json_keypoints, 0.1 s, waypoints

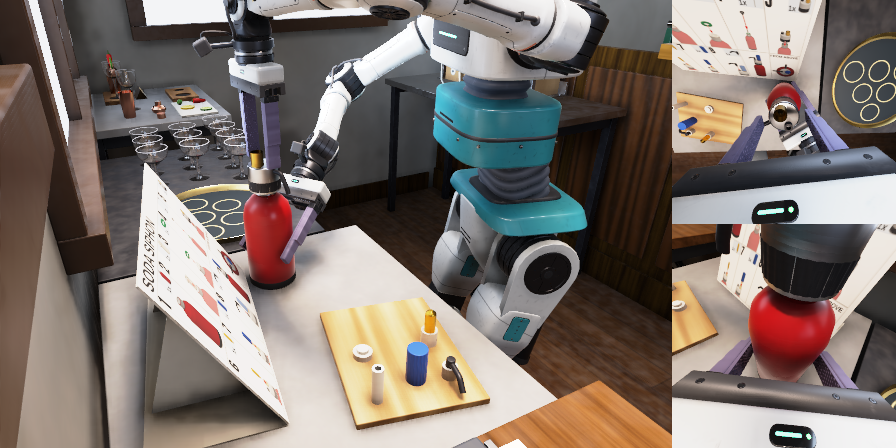R 526 106 815, 51 63 -59, 77 -63 0, 93. L 516 95 1007, 0 0 -100, 42 -91 0, 77. Base. Camera 487 972 1295, -11 -89 -45, -99 13 -2
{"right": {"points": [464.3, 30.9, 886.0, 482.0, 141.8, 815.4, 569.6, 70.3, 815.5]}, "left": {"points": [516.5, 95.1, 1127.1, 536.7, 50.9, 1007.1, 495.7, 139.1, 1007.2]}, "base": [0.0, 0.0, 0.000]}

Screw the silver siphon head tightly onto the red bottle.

{"right": {"points": [464.5, 30.7, 887.8, 485.8, 138.0, 816.7, 565.3, 72.7, 816.3]}, "left": {"points": [516.3, 95.2, 1127.2, 555.3, 66.4, 1007.1, 477.0, 123.9, 1007.3]}, "base": [-0.1, -0.1, 0.000]}
